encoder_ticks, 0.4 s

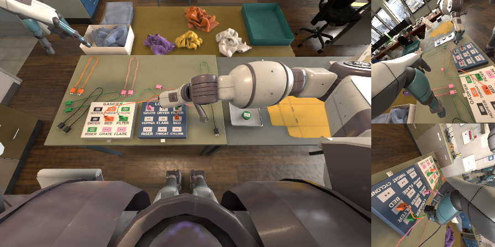R joints 71 41 -93 138 30 -55 0, 412 65 174, 51 5 -86, -10 100 0, 10, tips 22 36 153, 24 76 155, 9 56 79. L joints 91 81 -80 98 121 -74 -62, 560 467 348, 0 0 -100, -26 97 0, 85, tips 22 14 152, 22 -129 153, 8 -54 93. Torso joints 563. Base. Head 0 69. Camera 92 0 697, 36 0 -93, 0 -100 0
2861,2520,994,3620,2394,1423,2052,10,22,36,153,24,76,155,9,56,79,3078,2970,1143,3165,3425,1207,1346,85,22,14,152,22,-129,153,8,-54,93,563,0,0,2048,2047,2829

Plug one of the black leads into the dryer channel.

2768,2404,980,3599,2069,1281,2113,0,24,51,150,26,62,151,9,56,79,3077,2970,1142,3166,3425,1208,1347,85,21,14,152,23,-130,153,8,-54,94,563,0,0,2048,2047,2829
